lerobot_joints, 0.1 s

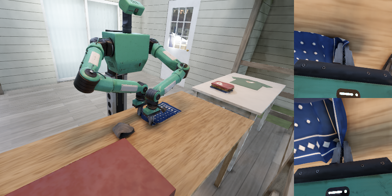R joints 74 34 -110 122 -118 72 -83, 390 -104 817, 0 3 -100, -4 -100 -2, 5. L joints 72 1 -100 79 -106 79 80, 521 -113 816, 0 3 -100, -4 -100 -3, 3. Torso joints 681. Base. Camera 1084 -690 1391, -66 61 -44, 65 75 7
{"right_j1.pos": 74.2, "right_j2.pos": 34.3, "right_j3.pos": -110.4, "right_j4.pos": 122.1, "right_j5.pos": -117.7, "right_j6.pos": 72.0, "right_j7.pos": -83.4, "right_grip.pos": 4, "left_j1.pos": 72.2, "left_j2.pos": 0.6, "left_j3.pos": -100.2, "left_j4.pos": 79.4, "left_j5.pos": -106.4, "left_j6.pos": 78.8, "left_j7.pos": 80.1, "left_grip.pos": 3, "t1.pos": 681.0, "forward.pos": 0.0, "left.pos": 0.0, "turn_left.pos": 0.0}

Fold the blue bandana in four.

{"right_j1.pos": 76.6, "right_j2.pos": 33.8, "right_j3.pos": -108.8, "right_j4.pos": 124.2, "right_j5.pos": -114.7, "right_j6.pos": 75.0, "right_j7.pos": -82.2, "right_grip.pos": 0, "left_j1.pos": 73.9, "left_j2.pos": 2.0, "left_j3.pos": -98.5, "left_j4.pos": 82.3, "left_j5.pos": -105.1, "left_j6.pos": 80.1, "left_j7.pos": 81.2, "left_grip.pos": 4, "t1.pos": 681.2, "forward.pos": 0.1, "left.pos": -0.2, "turn_left.pos": 0.0}
